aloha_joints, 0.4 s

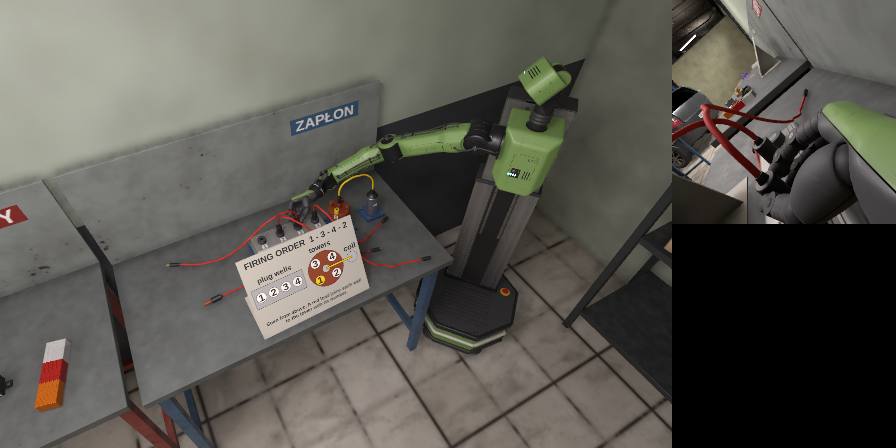R joints -7 66 41 29 151, 445 -724 120, 90 33 -29, 33 -94 -2, 14, tips 21 33 124, 26 62 125, 5 61 124, -10 43 55. Torso joints 711. Base. Camera 1409 -131 1348, -61 -27 -75, -40 92 -1
[-0.127, 1.158, 0.724, 0.506, 2.630, 0.15, 0.021, 0.033, 0.124, 0.026, 0.062, 0.125, 0.005, 0.061, 0.124, -0.010, 0.043, 0.055, 0.711, 0.000, 0.000, 0.000]

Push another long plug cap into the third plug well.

[-0.132, 1.147, 0.717, 0.512, 2.620, 0.00, 0.020, 0.068, 0.106, 0.021, 0.044, 0.118, 0.005, 0.047, 0.117, -0.010, 0.043, 0.055, 0.711, 0.000, 0.000, 0.000]
